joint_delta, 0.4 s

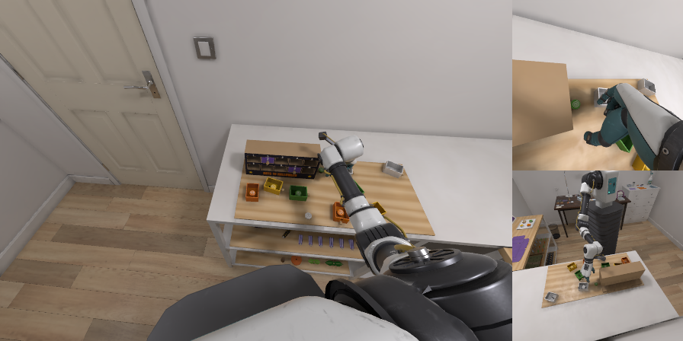R joints 14 30 77 8 -73 60, 468 -504 75, 1 18 -98, 47 -87 -16, 42, tips 15 7 124, 15 86 126, 6 44 74, -10 40 66, -21 39 59. Torso joints 449. Base. Camera 63 -29 745, 59 -19 -78, -31 -95 0

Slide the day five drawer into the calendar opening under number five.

R491611399731712188501t500500500i500500500m500500500r500500500l501500499 B500500500
